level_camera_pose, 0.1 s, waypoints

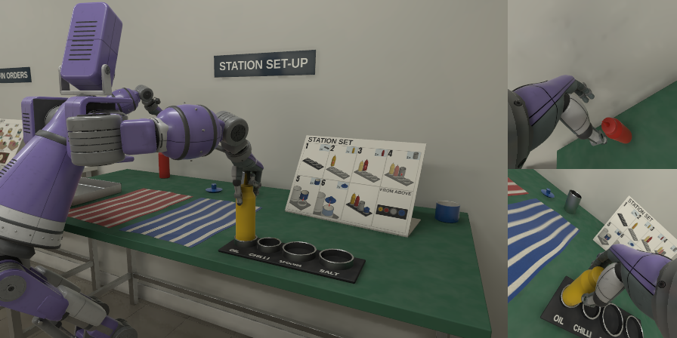R -22 262 934, 0 100 0, 47 0 89, 46, tips 15 17 124, 24 78 125, 6 78 125, -10 43 56. L -454 172 1802, 0 100 0, -47 0 -88, 78, tips 15 -1 125, 23 -93 125, 6 -93 125, -10 -40 66. Base. Camera 402, 0 19 98, 100 0 0
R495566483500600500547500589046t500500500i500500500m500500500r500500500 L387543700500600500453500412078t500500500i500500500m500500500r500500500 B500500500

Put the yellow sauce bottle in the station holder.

R495568483500600500547500588032t501517497i499494499m500491498 Li500499500 B500500499
